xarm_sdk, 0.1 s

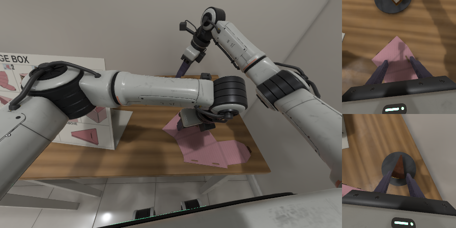R 673 -136 87, 26 33 -91, 78 -62 0, 53. L 405 -127 27, 42 5 -91, 12 -99 0, 80. Base. Head -9 49. Camera 147 -12 402, 65 -10 -75, -15 -99 0
right.set_servo_cartesian([672.5, -136.2, 87.1, 179.9, -24.7, 51.7])
right.set_gripper_position(351)
left.set_servo_cartesian([404.8, -126.8, 27.0, -179.8, -24.9, 6.6])
left.set_gripper_position(531)
base.move(0.0, 0.0, 0.0)
head.move(-8.5, 48.6)

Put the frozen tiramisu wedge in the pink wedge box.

right.set_servo_cartesian([669.1, -138.7, 86.1, 179.9, -24.7, 51.7])
right.set_gripper_position(491)
left.set_servo_cartesian([404.8, -126.8, 23.0, -179.8, -24.9, 6.6])
base.move(0.0, 0.1, 0.0)
head.move(-8.4, 48.6)
